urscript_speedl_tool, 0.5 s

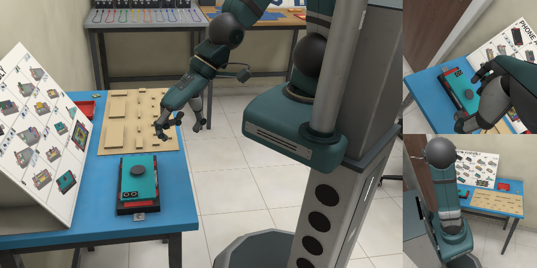R -35 397 638, 0 100 0, -87 0 -49, 40, tips 14 9 115, 15 85 117, 6 43 74. Base. Camera 542, 1 53 85, 100 -3 0

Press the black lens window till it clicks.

speedl(in_tool([0.000, -0.003, -0.001, -0.01, 0.00, 0.00]), a=5)
rq_move(148)
set_thumb([0.000, 0.000, 0.000])
set_index([0.000, -0.002, 0.000])
set_middle([0.000, 0.000, 0.000])
set_base([0.000, 0.000, 0.000])
